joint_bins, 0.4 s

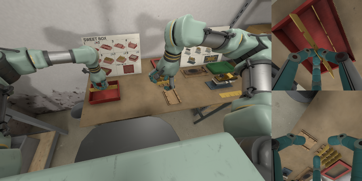R joints 96 47 -79 128 145 -124 115, 382 -201 1040, 1 0 -100, 99 17 1, 53, tips 0 -35 135, 30 18 135, -30 17 135. L joints 97 29 -107 97 121 -91 -87, 512 139 919, -1 1 -100, 100 0 -1, 3, tips 0 11 147, 7 -5 147, -7 -5 147. Torso joints 371. Base. Head -10 53. Camera 99 -13 1397, 59 -10 -80, -17 -99 0

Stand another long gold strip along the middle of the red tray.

128 128 128 128 128 128 128 96 128 128 128 128 128 128 128 128 128 116 127 128 125 115 135 126 0 128 128 128 128 128 128 128 128 128 128 128 128 128 128 128
